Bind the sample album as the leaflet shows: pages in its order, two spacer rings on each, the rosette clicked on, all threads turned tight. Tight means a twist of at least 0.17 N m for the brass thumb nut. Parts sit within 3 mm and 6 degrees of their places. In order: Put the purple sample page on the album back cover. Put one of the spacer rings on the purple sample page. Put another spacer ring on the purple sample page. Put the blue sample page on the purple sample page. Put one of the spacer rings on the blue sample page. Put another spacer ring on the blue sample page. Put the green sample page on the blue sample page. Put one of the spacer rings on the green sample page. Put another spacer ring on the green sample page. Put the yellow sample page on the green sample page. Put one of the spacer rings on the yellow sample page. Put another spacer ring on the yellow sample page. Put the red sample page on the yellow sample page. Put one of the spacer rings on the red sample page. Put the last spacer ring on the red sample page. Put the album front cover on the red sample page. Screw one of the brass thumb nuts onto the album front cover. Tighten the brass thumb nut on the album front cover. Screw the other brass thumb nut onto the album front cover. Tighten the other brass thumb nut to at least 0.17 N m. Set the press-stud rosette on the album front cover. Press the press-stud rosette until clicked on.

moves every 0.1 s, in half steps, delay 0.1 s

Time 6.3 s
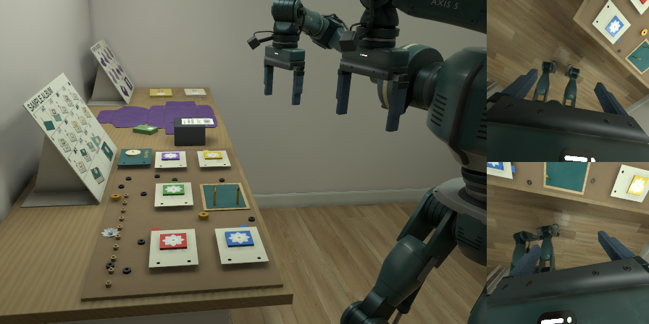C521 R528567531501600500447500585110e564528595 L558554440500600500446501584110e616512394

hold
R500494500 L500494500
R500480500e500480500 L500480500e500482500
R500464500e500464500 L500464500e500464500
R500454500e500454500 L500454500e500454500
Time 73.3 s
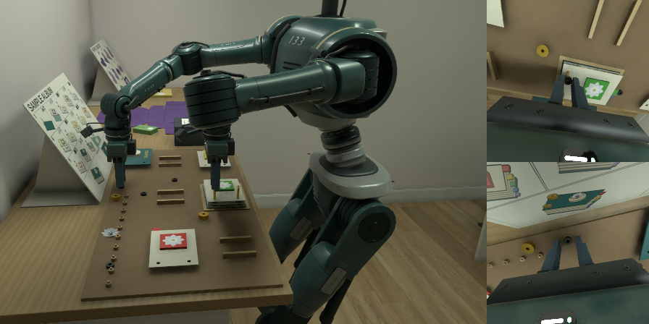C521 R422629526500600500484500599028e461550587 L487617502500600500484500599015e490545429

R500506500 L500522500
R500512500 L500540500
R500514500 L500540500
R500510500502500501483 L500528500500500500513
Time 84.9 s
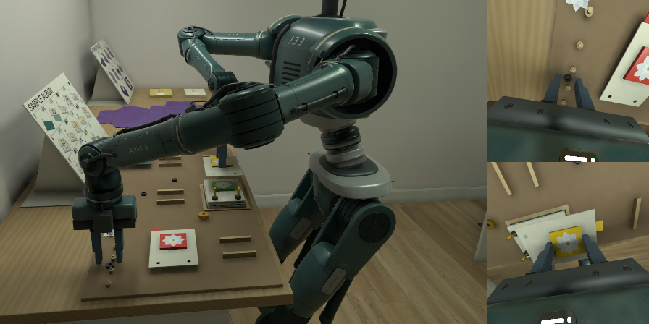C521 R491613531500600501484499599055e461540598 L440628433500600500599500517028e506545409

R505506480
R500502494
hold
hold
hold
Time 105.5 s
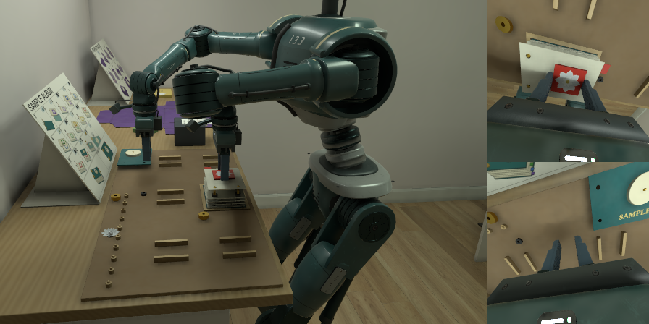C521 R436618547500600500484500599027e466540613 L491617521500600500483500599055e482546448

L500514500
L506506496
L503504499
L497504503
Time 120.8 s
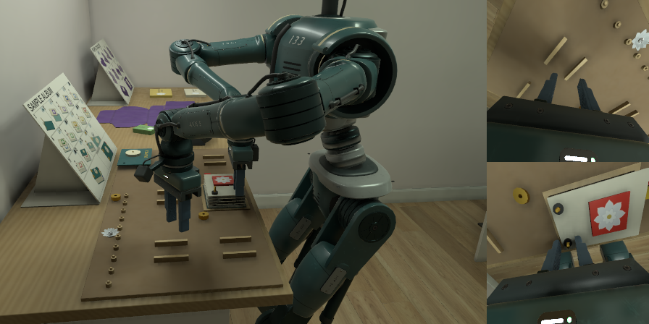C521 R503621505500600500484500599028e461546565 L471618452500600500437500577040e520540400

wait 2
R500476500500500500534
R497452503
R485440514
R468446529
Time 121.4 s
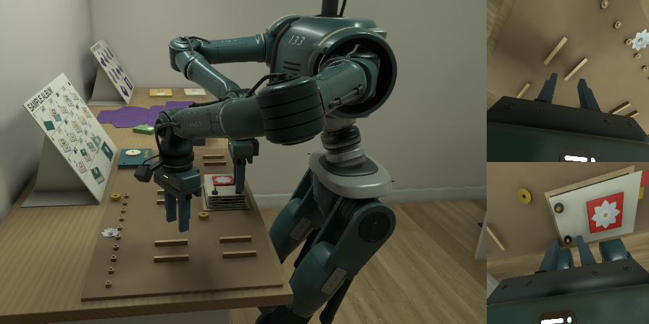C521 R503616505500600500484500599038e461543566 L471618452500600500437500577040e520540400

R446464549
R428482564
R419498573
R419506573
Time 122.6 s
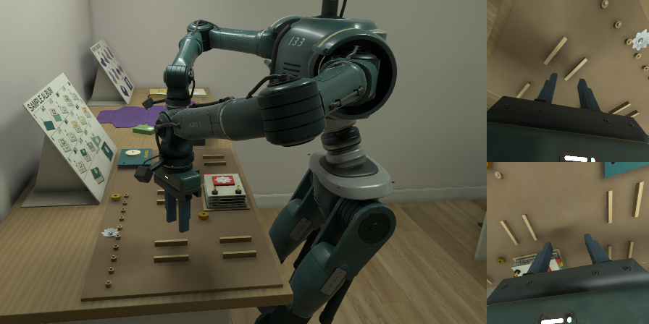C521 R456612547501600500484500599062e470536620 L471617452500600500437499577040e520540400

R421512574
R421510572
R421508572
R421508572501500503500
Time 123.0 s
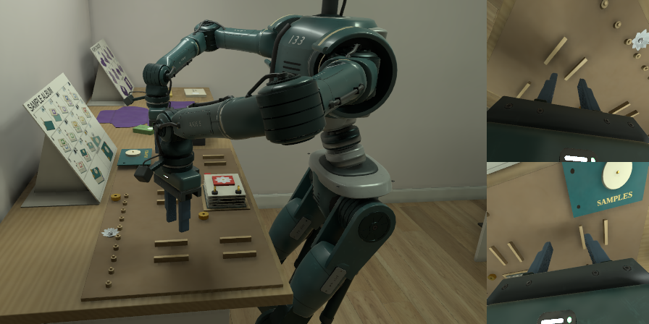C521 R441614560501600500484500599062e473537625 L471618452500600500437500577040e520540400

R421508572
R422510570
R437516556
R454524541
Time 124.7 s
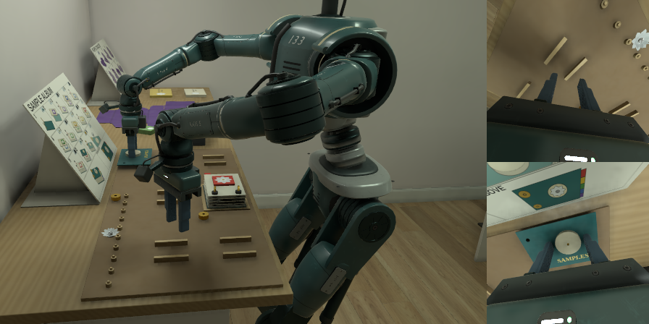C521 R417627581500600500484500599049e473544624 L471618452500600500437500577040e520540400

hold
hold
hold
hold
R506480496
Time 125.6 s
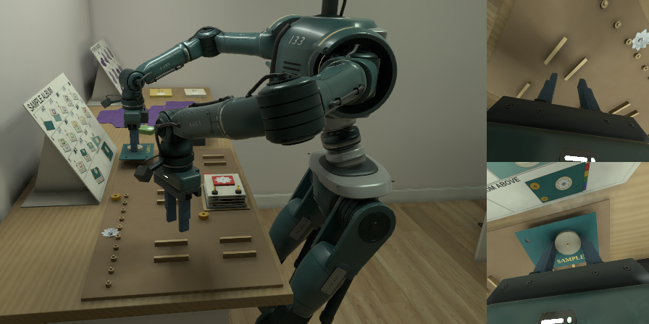C521 R421621578500600500484500599046e474541626 L471618452500600500437500577040e520540400

R588484432e501484503
R591490431e495488496
R588490432e492492487
R588490432e487496483
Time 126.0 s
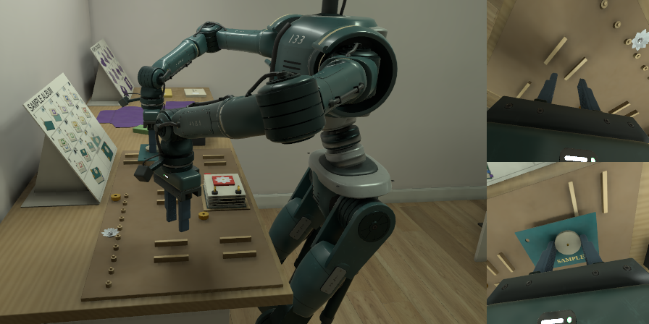C521 R439617564499600501484499599046e474538626 L471617452500600500437500577040e520539400

R588490432e482498474
R589490430498502499500e477500462
R589492430e473496452
R589490430e470498442
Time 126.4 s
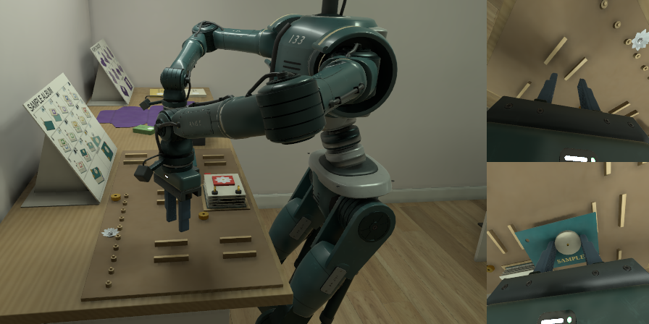C521 R461615548499600500485500599046e469537618 L471618452500600500437500577040e520540400

R589490430
R588492434
R582496438
R562502452
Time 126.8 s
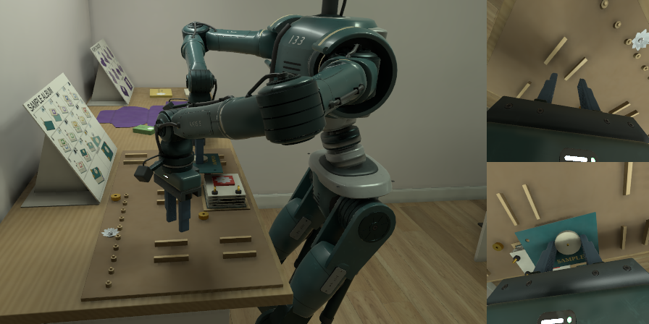C521 R479613534499600500485500599046e463538603 L471618452500600500437500577040e520540400

R539506467
R520506486
hold
R500500500
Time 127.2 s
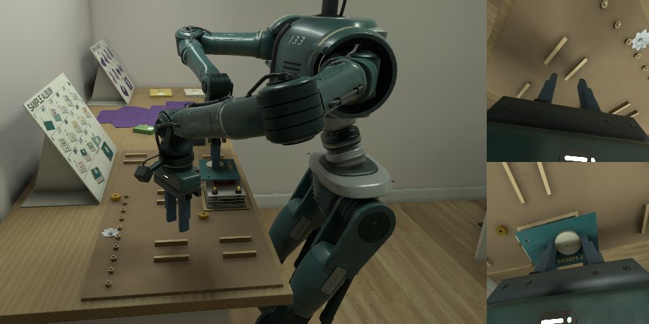C521 R487614528499600500485500599046e461540597 L471618452500600500437500577040e520540400

hold
hold
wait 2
R507504487
R513506475
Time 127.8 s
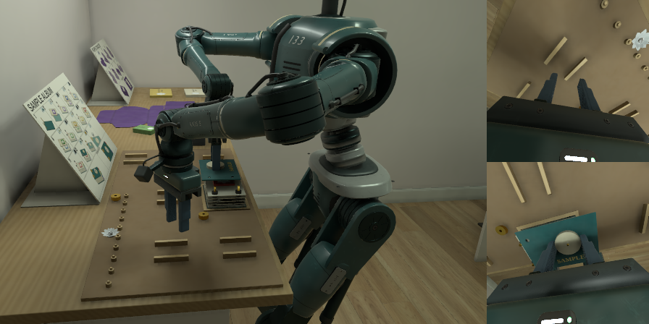C521 R487614528499600500485500599046e461540597 L471618452500600500437500577040e520540400

R517506470
R516504474
R511504481
R507504487501498498500
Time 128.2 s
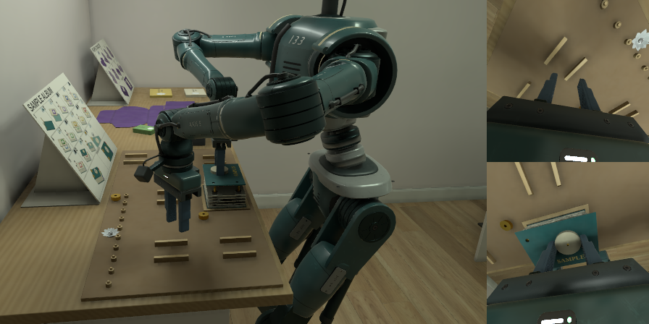C521 R490615522499600500485500599046e460542590 L471618452500600500437500577040e520540400

R504506495
R501506498
R500508500
R500508500
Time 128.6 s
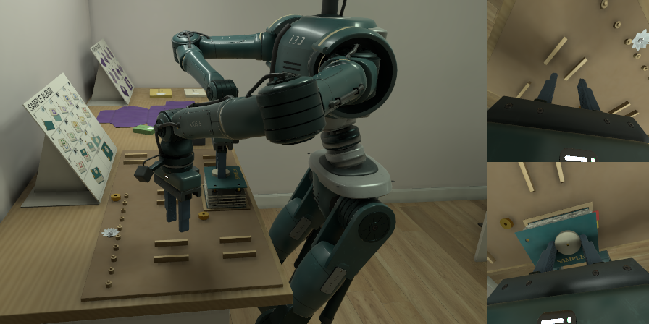C521 R491616521500600500484500599046e460543588 L471618452500600500437500577040e520540400

hold
hold
R500502500
hold
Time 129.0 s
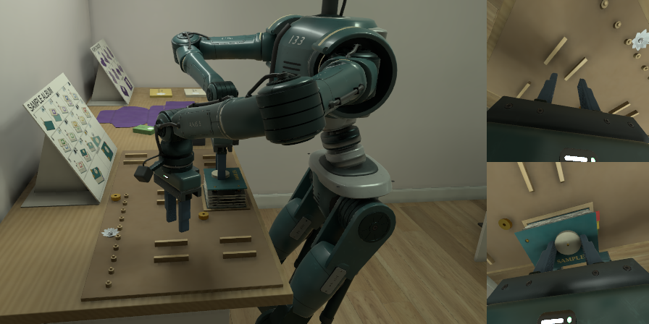C521 R491617521500600500484500599046e460543588 L471618452500600500437500577040e520540400

hold
R500504500504500501500
R500510500508500503500
R500510500
R499508502
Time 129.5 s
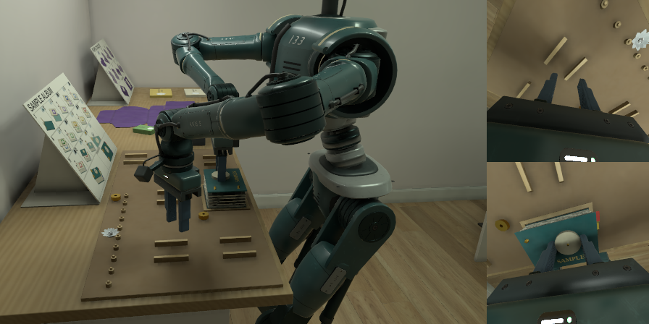C521 R491618521499600504484496599046e460544586 L471618452500600500437500577040e520540400

R499506504
R497502503
R500500500
R506500496
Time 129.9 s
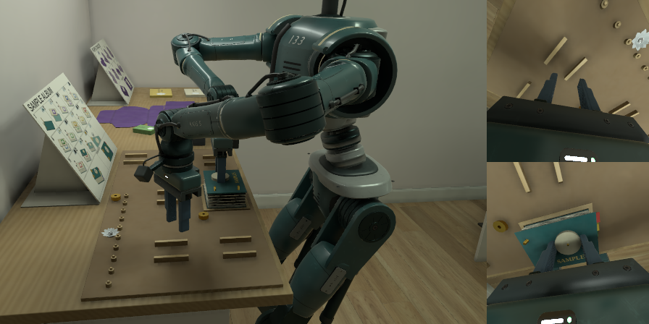C521 R490619522499600503484497599046e460544586 L471618452500600500437500577040e520540400

R503502497496500499500
R500504500492500497516
R499502502
hold
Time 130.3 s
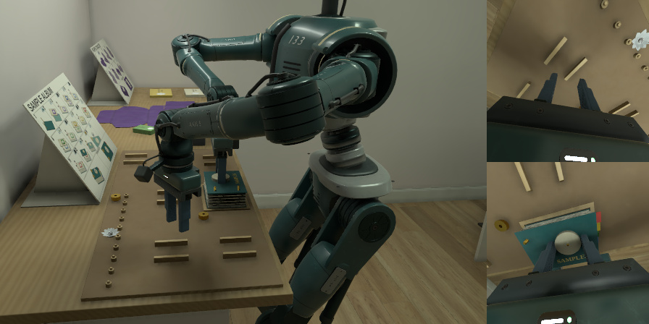C521 R491620521500600500484500599053e460545587 L471618452500600500437500577040e520540400

hold
hold
hold
R498478499500500500478
R490458499
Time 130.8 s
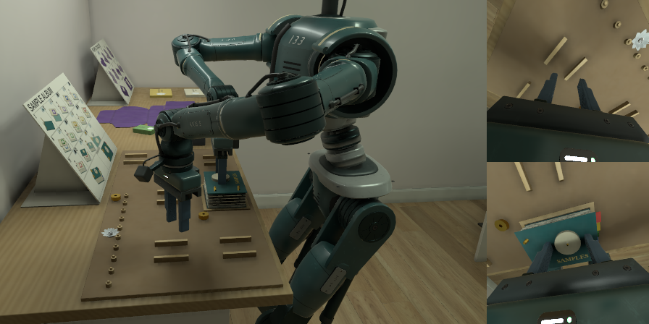C521 R491619521500600500484500599062e460545587 L471618452500600500437500577040e520540400

R465458492
R435472485
R409490480
R395504479e500494500 L501500503
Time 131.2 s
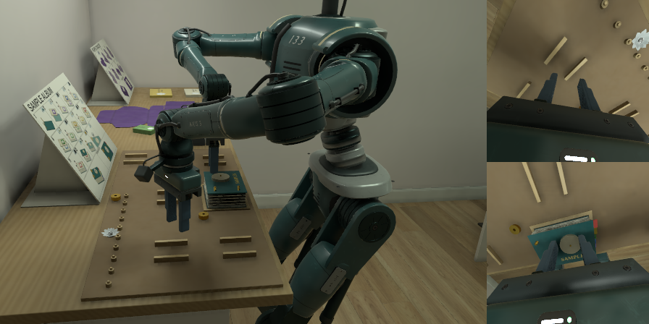C521 R481612519500600500484500599040e460540590 L471618452500600500437500577040e520540400

R391514478 L506502519
R392518476 L513504541
R394518477 L521504567
R391518478 L525506583
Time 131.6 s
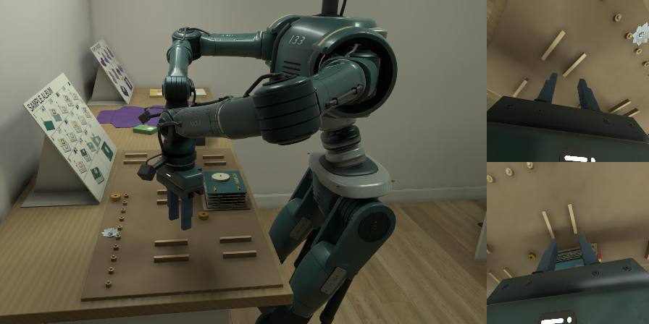C521 R461614515501600501484499599040e460541588 L472618456500600500437500577040e518540401

R392520476 L529508591
R394522477 L530512589501500498500e440510549
R399528479 L525520583
R409538480 L523528572
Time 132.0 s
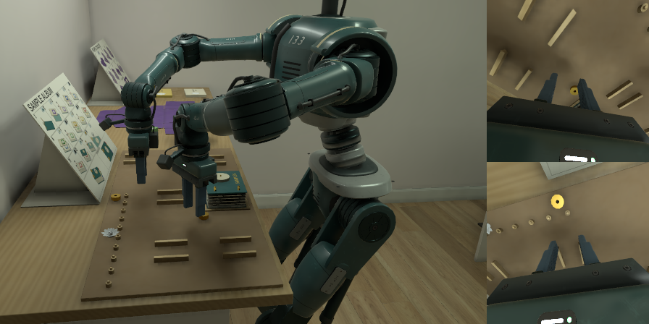C521 R438618509501600501484500599040e460545579 L478620475500600500437500577040e506543409

R437540486 L515530546
R467536490 L507528522
R489522496 L502518507500500500500
hold
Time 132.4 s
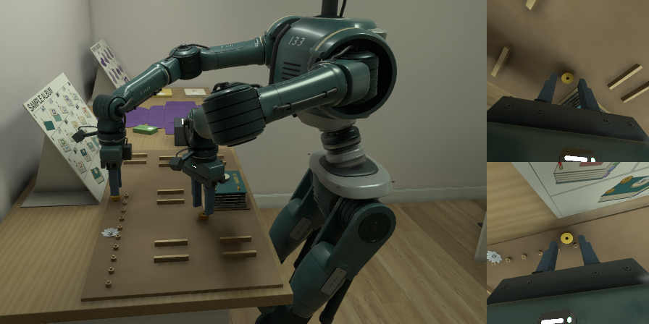C521 R424626506501600500484500599040e461551569 L481626485500600500437500577040e499547416

R500502500
hold
hold
L501510498
L501520496
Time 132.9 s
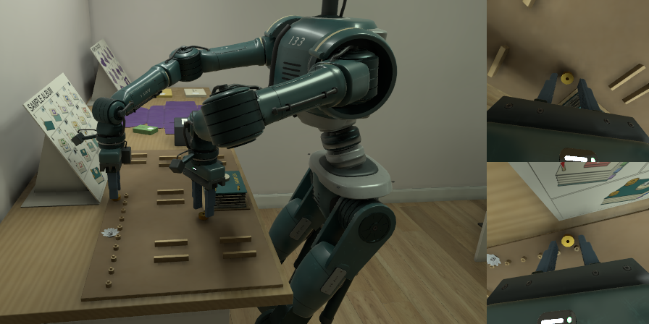C521 R424627506500600500484500599040e461552568 L481627485500600500437500577040e499548417

L501520498
L500512500500500500476
hold
L500502500
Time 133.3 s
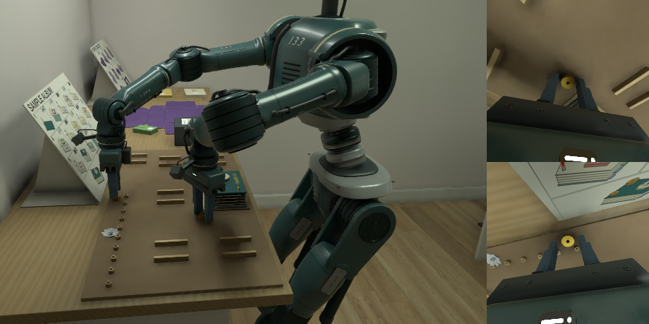C521 R424627506500600500484500599040e461552568 L481630485500600500437500577031e499550417

hold
hold
hold
L500500500500500500492
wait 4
L502476505500486500500
L505450515500470500500
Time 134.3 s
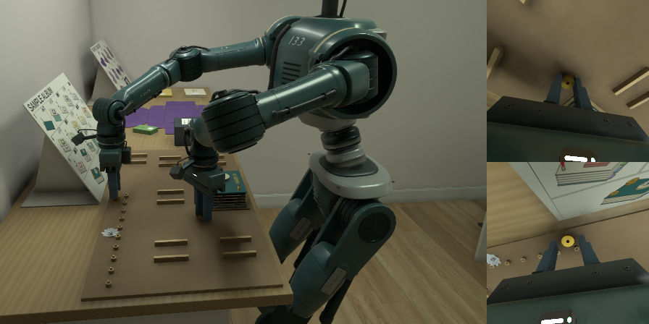C521 R424627506500600500484500599040e461552568 L481630485500600500437500577022e499550417

L509432533500460500500e484474515
L516428550501456498500e473472528
L515448548500456500500
L511472534500458500500
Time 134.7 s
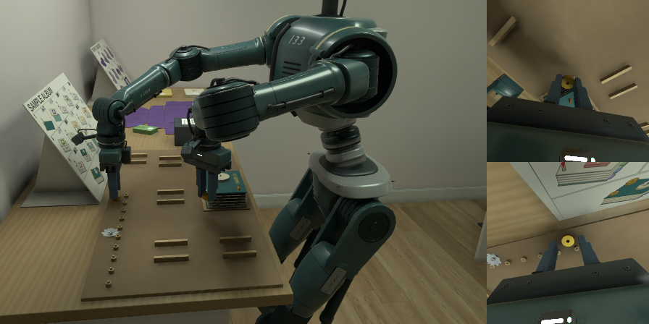C521 R424627506500600500484500599040e461551568 L484616493500600500416500555022e495545421

R500500500 L507490517501472498500
hold
L500500500
hold
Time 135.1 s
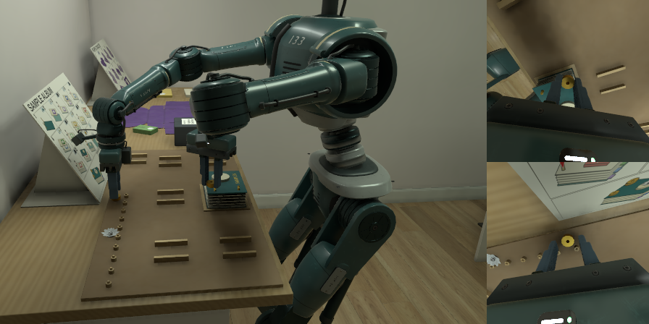C521 R424627506500600500484500599040e461551568 L485614496501600500408500540022e494545423

hold
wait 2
L506504513
L510506525
L510506527
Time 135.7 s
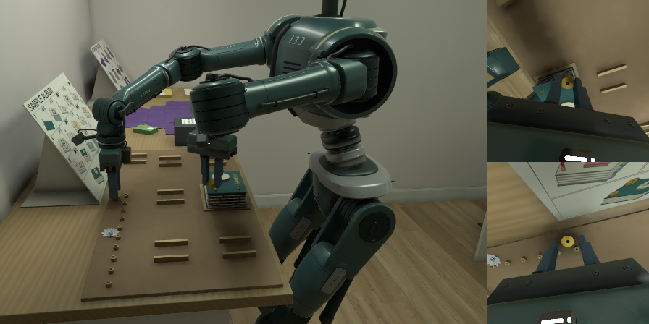C521 R424627506500600500484500599040e461551568 L486614498500600500409500540022e493545424

L507506517
L504506508
L503506503
L501506503
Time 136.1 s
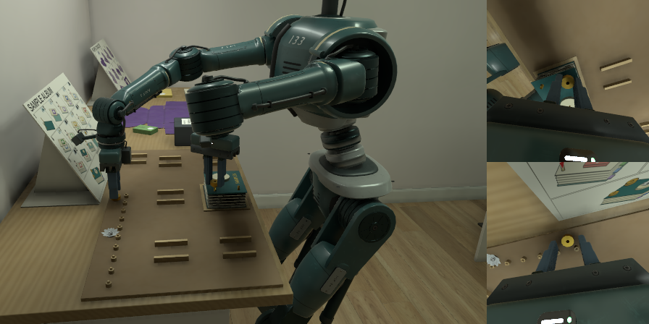C521 R424627506500600500484500599040e461551568 L487616501500600500409500541022e491547427

L500508500
hold
hold
hold
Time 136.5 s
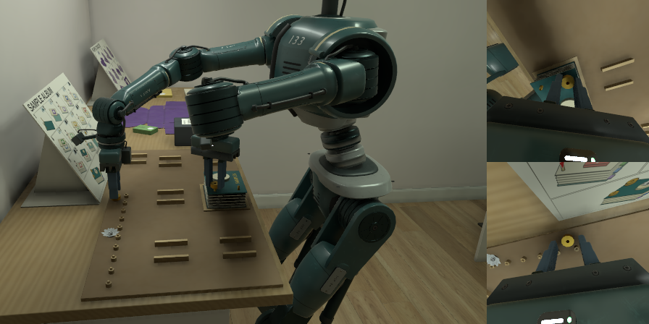C521 R424627506500600500484500599040e461551568 L487617501500600500409500541022e491548427

L500504500
L500508500500506500500
L500506500500534500500
L500502500500568500500e496486505
L500502500499594502500
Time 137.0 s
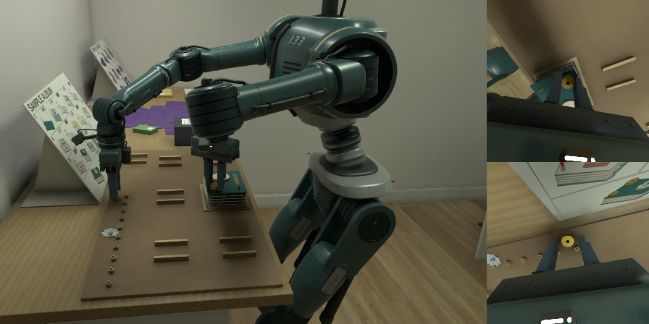C521 R424627506500600500484500599040e461551568 L487618501500600500413500549022e491548428

L500502500501608503500
L500502500502612501500e496482505
L500502500500614500500
L502502501499616502500e494478504
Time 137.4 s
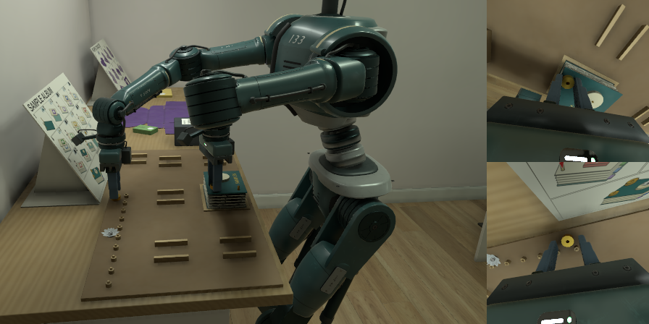C521 R424627506500600500484500599040e462551568 L487618501500600500469500595022e490544429

L502502501501616503500
L502502501500614500500
L502502501500614500500e495482507
L502502501500614500500
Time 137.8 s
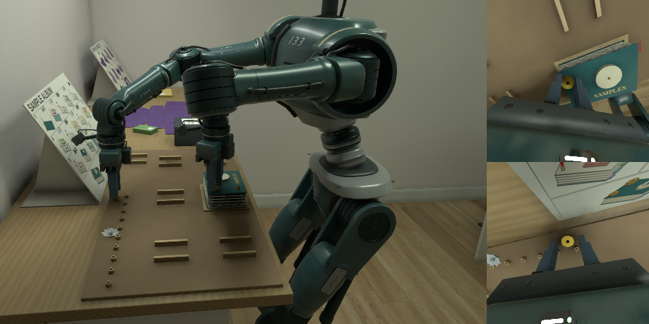C521 R424627506500600500484500599040e461552568 L487618501500600500550500586022e489540430

L500502500500614500500
L500502500500616500500e497482503
L500502500501616503500
L500502500501616503500
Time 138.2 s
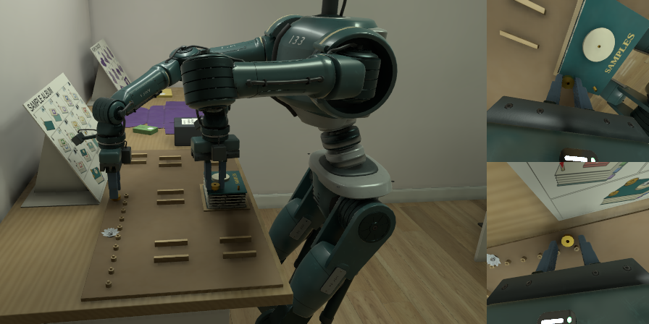C521 R424627506500600500484500599040e462551568 L487618501500600500598500521022e488536431

L500502500500614500500
L500502500499614502500e497482509
L500502500501614503500
L500502500500616500500
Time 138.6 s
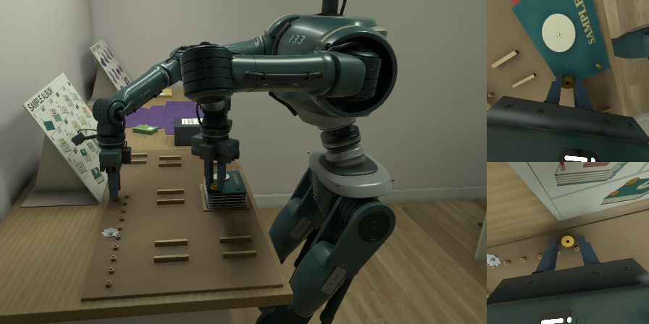C521 R424627506500600500484500599040e462551568 L487618501500600500581500441022e488533432

L500502500499614502500
L500502500501614503500e499482504
L500502500502614501500
L500502500502614501500
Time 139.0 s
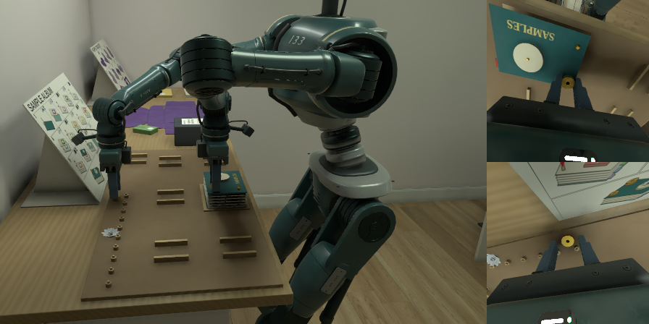C521 R424627506500600500484500599040e461551568 L487618501500600500510500401022e488530434

L500502500502616501500
L500502500502616501500e499488508
L500502500502612501500
L500502500502602501500
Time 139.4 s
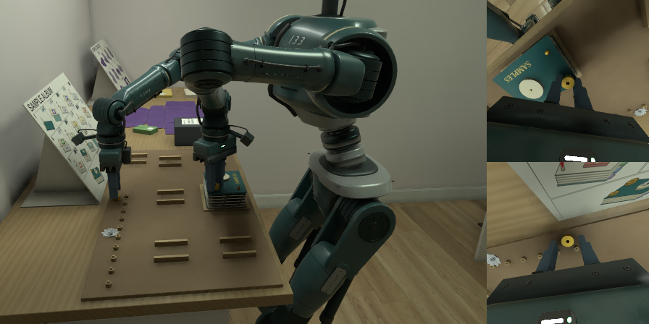C521 R424627506500600500484500599040e461551568 L487618501500600500433500426022e487528435

L500502500502586501511
L500502500502552501500
L500502500500520500500
hold
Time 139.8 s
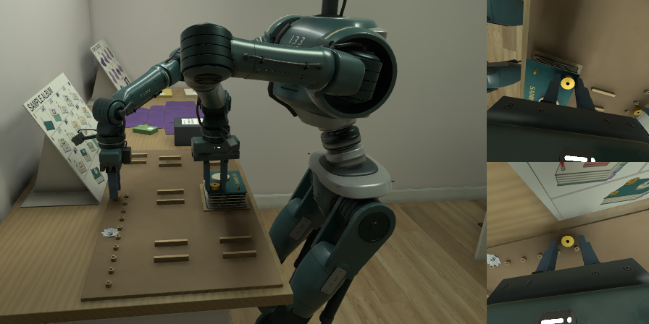C521 R424627506500600500484500599040e461551568 L487618501500600500403500477033e487526436

hold
hold
L500500500502464501500
L500500500500428500500e501502498
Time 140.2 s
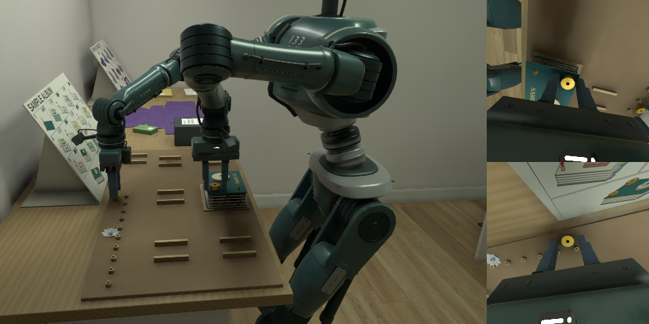C521 R424627506500600500484500599040e461551568 L487618501500600500402500479033e487527436

L500500500500404500500
L499498502500392500500
L500500500501384498500
L500500500501382498500e501508498
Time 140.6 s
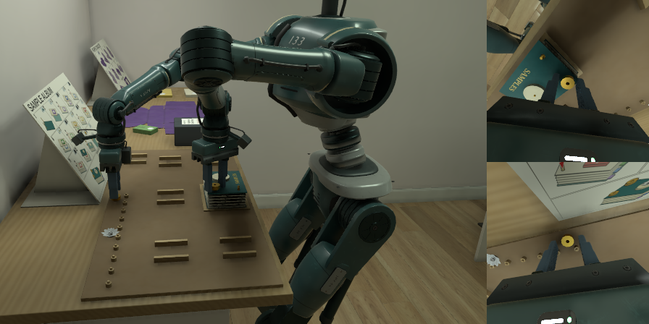C521 R424627506500600500484500599040e461551568 L487618501500600500435500424033e487528435

L500500500498384499500
L500498500498384499500
L500500500500382500500
L500500500500384500500
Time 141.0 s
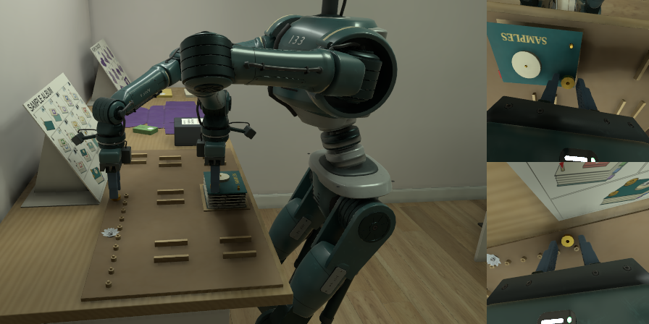C521 R424627506500600500484500599040e461551568 L487618501500600500514500401033e488530434

L500500500501384498500e502508494
L500500500501384498500
L500500500500384500500
L500500500498382499500
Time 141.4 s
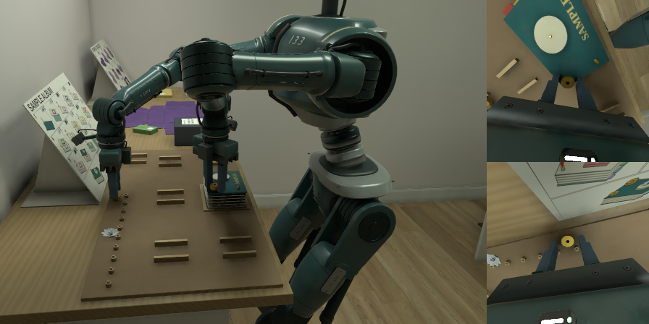C521 R424627506500600500484500599040e461551568 L487618501500600500584500445033e488533432

L500498500499382497500
L500498500500384500500e503512492
L500500500500384500500
L499500502500384500500e501512496
